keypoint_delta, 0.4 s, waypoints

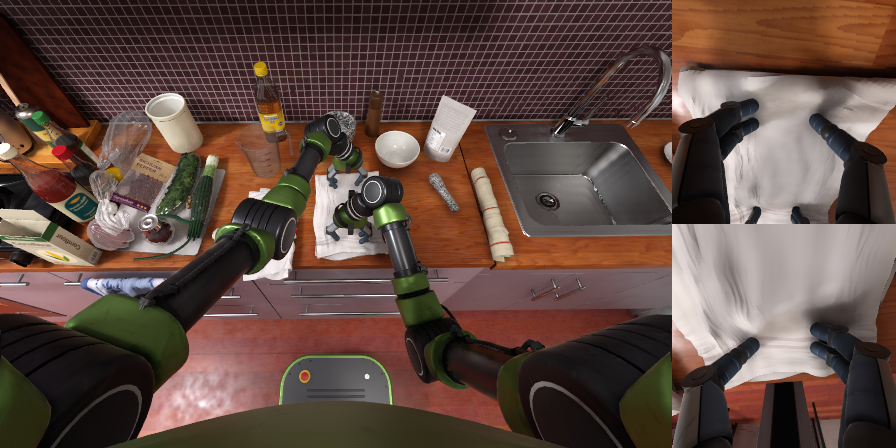R 39 768 395, 1 100 0, 100 -1 1, 56, tips 0 -36 145, 12 37 146, -12 37 146. L 33 768 598, -2 100 4, 100 2 1, 56, tips 0 37 145, 12 -35 147, -12 -35 146. Base. Head 0 60. Camera 1669, 0 87 50, 100 0 0

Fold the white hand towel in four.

R500503500509499499490500499t500505500i500495500m500495500 L500503500489500500508500500t500495500i500505500m500505500 B500500500 E500500
